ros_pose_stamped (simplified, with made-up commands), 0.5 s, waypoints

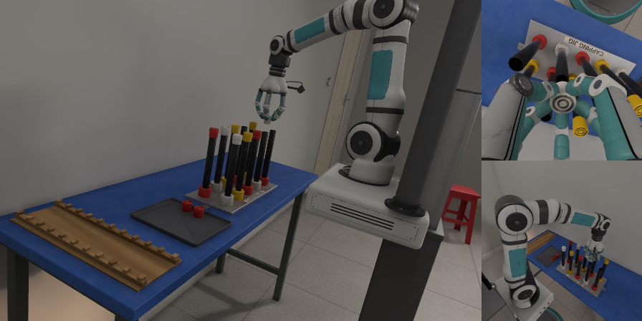R 455 -175 303, 0 0 -100, 55 83 0, 25, tips 0 -19 145, 20 -6 145, 13 18 145, -12 17 146, -18 -6 145. Base. Camera -24 1056 475, 40 -88 -26, -88 -45 17
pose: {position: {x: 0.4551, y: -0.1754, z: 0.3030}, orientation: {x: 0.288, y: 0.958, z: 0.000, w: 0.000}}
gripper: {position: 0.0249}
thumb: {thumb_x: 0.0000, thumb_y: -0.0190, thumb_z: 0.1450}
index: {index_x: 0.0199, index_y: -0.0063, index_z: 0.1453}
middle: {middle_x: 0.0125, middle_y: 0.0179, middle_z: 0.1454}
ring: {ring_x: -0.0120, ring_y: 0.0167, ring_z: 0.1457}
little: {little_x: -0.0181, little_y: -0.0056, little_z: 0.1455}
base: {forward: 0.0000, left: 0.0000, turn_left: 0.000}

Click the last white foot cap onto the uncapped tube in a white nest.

pose: {position: {x: 0.4579, y: -0.1765, z: 0.2736}, orientation: {x: 0.288, y: 0.958, z: -0.001, w: 0.000}}
gripper: {position: 0.0105}
thumb: {thumb_x: 0.0000, thumb_y: 0.0088, thumb_z: 0.1261}
index: {index_x: -0.0172, index_y: 0.0074, index_z: 0.1143}
middle: {middle_x: -0.0089, middle_y: -0.0159, middle_z: 0.1134}
ring: {ring_x: 0.0115, ring_y: -0.0167, ring_z: 0.1124}
little: {little_x: 0.0188, little_y: 0.0065, little_z: 0.1145}
base: {forward: 0.0000, left: 0.0002, turn_left: 0.000}
